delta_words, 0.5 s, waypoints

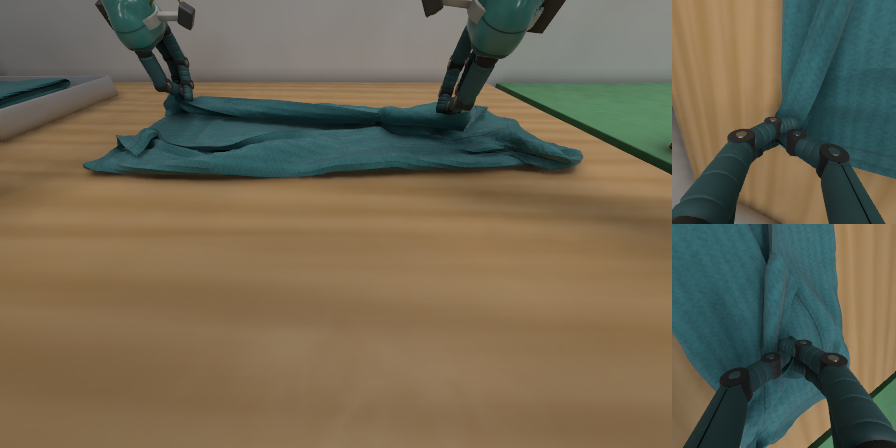R 165 103 365, 0 90 43, 22 -42 88, 0, tips 0 0 144, 12 2 146, -12 11 145. L -287 115 495, -1 93 37, 0 37 -93, 0, tips 0 -1 143, 12 8 142, -12 -11 145. Base. Head 0 42. Camera 159, 0 67 74, 100 0 0

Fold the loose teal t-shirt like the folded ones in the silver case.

R left 4 down 6 away 2 tipnear 2 tipleft 1t500527481i500477486m500479490 L left 1 down 3 near 14 tipnear 5t500476483i500513492m500520491 B500500500
